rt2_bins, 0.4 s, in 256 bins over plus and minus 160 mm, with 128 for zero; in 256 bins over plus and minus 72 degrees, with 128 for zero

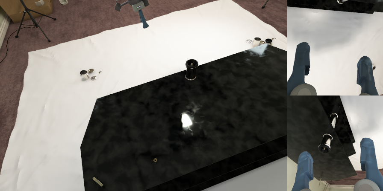R 273 -368 713, 24 13 -96, -93 31 -19, 72. L 303 32 718, 17 -37 -91, -38 -88 28, 72. Base. Camera 987 -695 1145, -60 22 -77, 47 87 -12

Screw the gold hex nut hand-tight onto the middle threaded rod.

0 128 128 128 128 128 128 0 128 128 128 128 128 128 0 120 54 150
